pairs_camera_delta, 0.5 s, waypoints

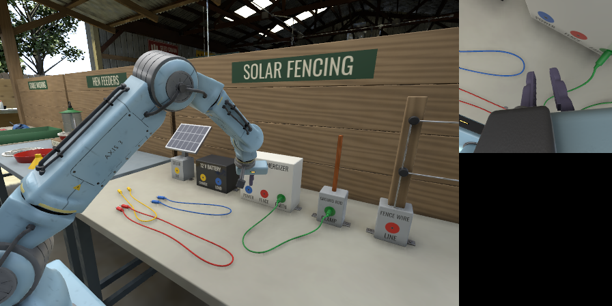R 49 105 817, -2 78 62, 100 -1 4, 22. Base. Camera 427, 0 -97 -25

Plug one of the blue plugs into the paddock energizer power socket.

position x=-141 y=-1 z=+46 rotation rx=+1.0 ry=-32.5 rz=-7.8 | base forward=+0 left=+0 turn_left=+0.0
